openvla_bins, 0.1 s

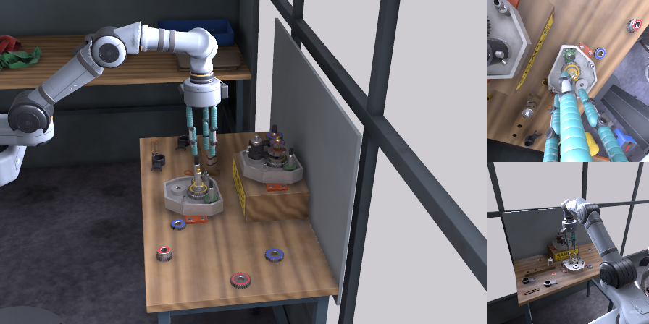R -111 -38 1772, 1 92 40, -12 40 -91, 42. Base. Camera 1020, 2 -87 -49

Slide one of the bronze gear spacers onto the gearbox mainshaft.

130 128 136 130 96 115 78 128 128 128
